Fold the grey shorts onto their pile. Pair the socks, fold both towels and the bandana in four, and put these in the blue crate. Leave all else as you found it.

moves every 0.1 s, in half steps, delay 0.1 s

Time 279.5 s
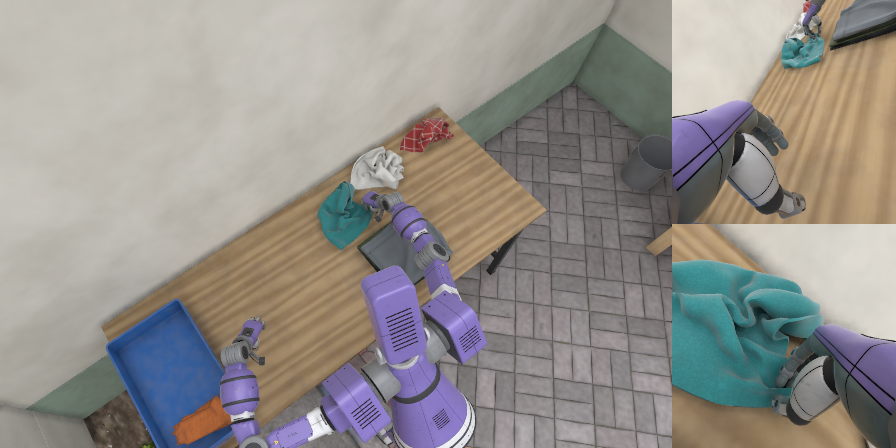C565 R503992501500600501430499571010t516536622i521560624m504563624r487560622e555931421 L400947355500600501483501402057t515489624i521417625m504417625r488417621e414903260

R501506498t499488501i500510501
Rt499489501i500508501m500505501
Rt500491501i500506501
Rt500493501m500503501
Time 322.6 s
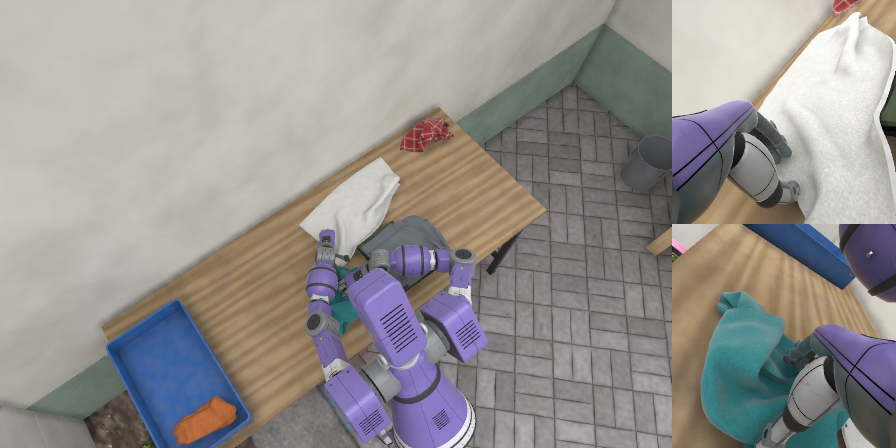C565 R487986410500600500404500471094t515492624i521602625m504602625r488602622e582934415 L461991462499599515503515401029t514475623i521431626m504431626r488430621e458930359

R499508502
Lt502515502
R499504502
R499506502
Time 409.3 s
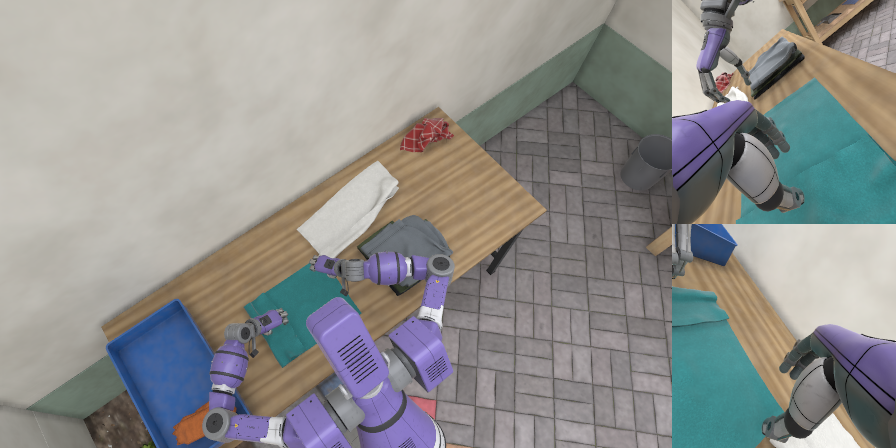C565 R456960419488598516409483539058t515510624i521583625m504584625r487584622e559917402 L413968369504599509420509441046t515484625i521423625m504422625r488421622e382917280

R506510499494518498500 L497510518496500502500
R508514499492522497500 L497514520495500504500
R510520497491524496500 L499518522495500504500
R510524497491526496500 L498522523495500504500
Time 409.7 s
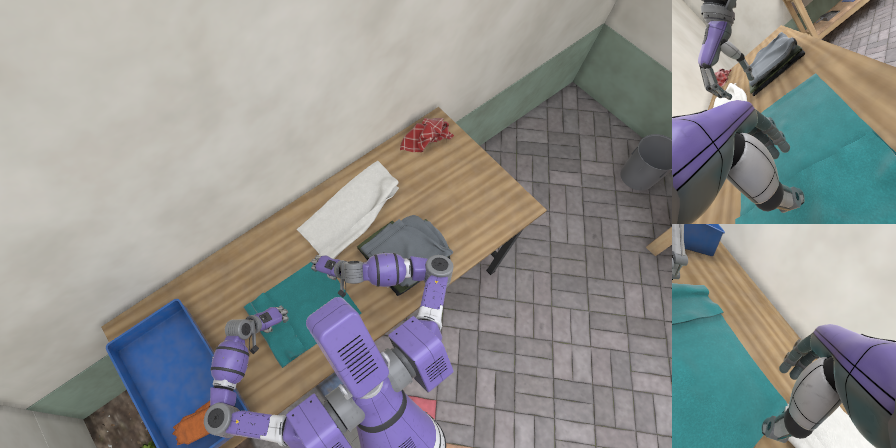C565 R457962419492599513414486550058t515510624i521583625m504584625r487584622e558918402 L412970372503600506420506440046t515484625i521423625m504422625r488421622e383918284

R512528497491528496500e491510498 L497526520494500505500
R512530497491528496500e491510498 L498530519494500505500
R512532497491526496500e490514497 L500532517495500504500
R511536496491526496500e490518497 L499536514495500504500
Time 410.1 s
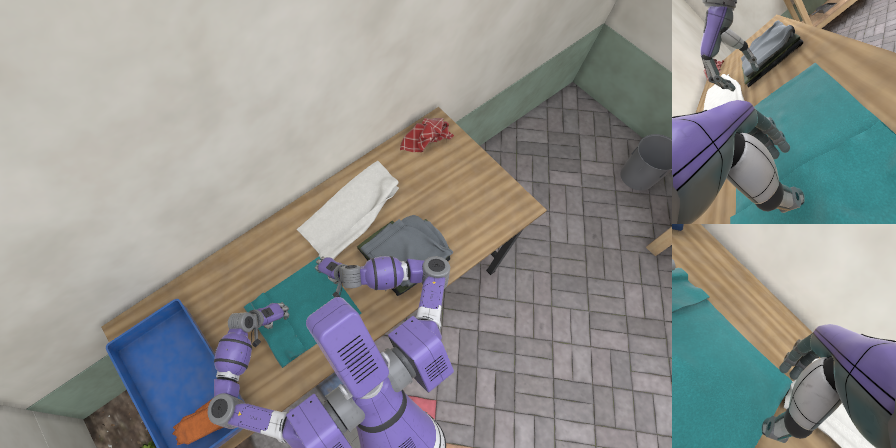C565 R460967418497600507426493567058t515510624i521583625m504584625r487584622e556921402 L412975376500600502420501440046t515484625i521423625m504422625r488421622e385920291

R512538497491524496500 L499536512495500504500
R512538497492518497500 L500538510495500504500
R511538496496510499500 L500538507
R509536494 L499536504
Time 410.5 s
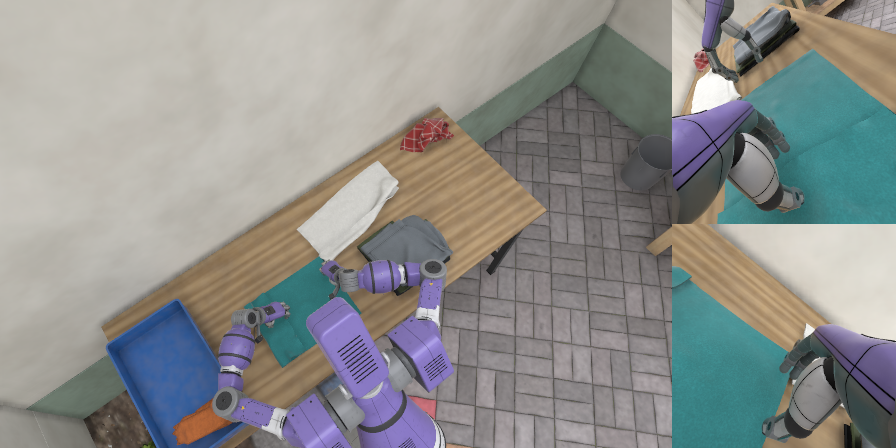C565 R463976417500600500438500579058t515510624i521583625m504584625r487584622e554925401 L411983379498600497420496440046t515484625i521423625m504422625r488421622e387923296

R508528496 L500530503
R507522498 L500522503
R504512498 L499512502
L500504500
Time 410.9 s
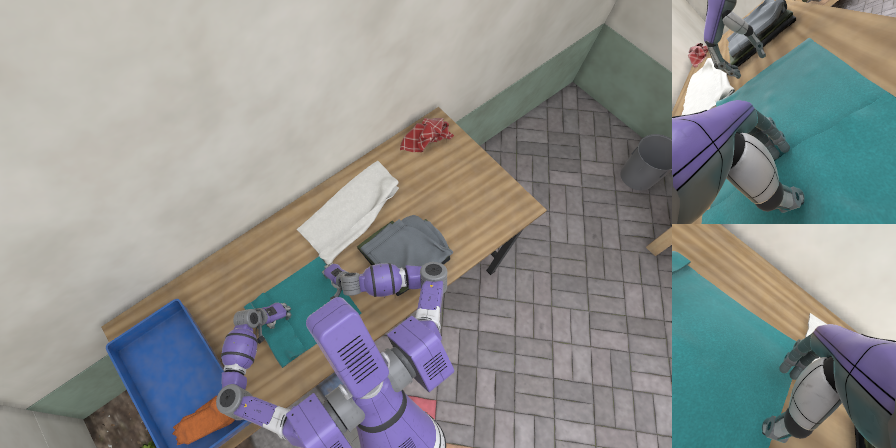C565 R464982416500600500440500580058t515510624i521583625m504584625r487584622e555927399 L411990380497600497420496440046t515484625i521423625m504422625r488421622e389926297

hold
hold
Lt500498500i500502500m500503500r500503500
Lt500493499i500503500m500502500r500507500
Lt500487498i499506499m500503499
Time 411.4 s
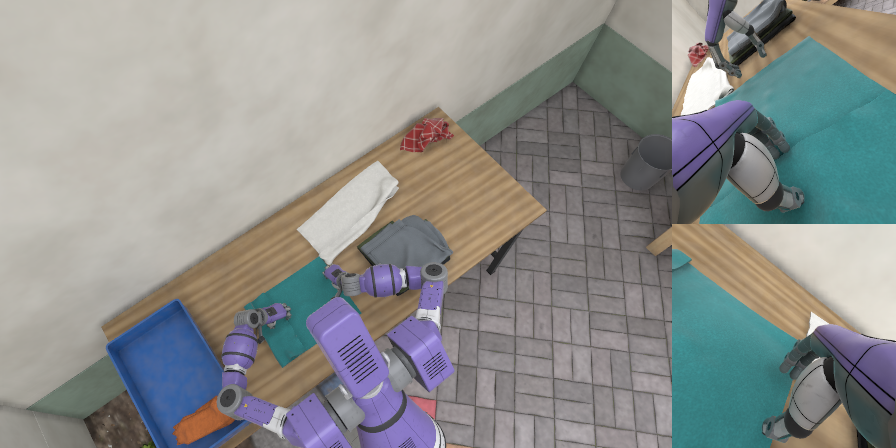C565 R465983416500600500439500580058t515510624i521583625m504584625r487584622e555928399 L411990380497600497420496440045t515483625i521423625m504423625r488423622e389926297

Lt501484497i499508499m500504499r500505500
Lt501486497i500508499m500505499r500503500
Lt501488497i500508499m500506499r500503500
Lt500490497i500508498m500506499r500504500
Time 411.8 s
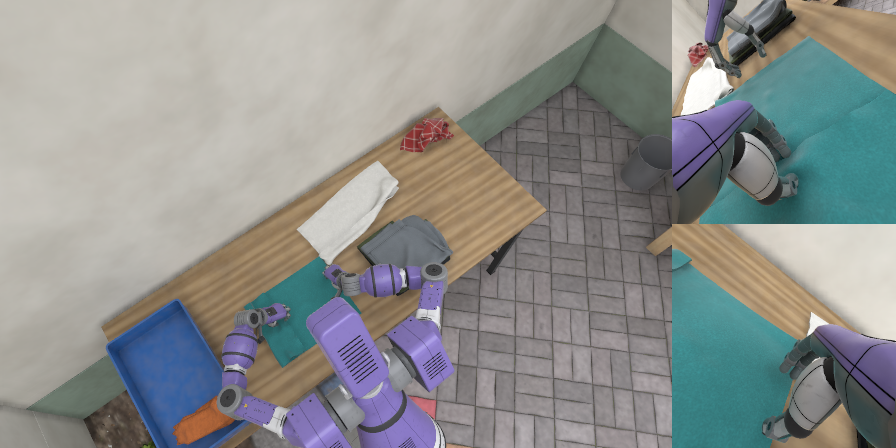C565 R465982416500600500439500580058t515510624i521583625m504584625r487584622e555928399 L411990380497600497420496440022t516467622i521432624m504428624r488429622e389926297

L498500499t500494499i500506499r500504500
Lt500495499i500505499m500504500r500504500
Lt500495500i500504500m500504500r500504500
Lt500493498i500505499m501505500
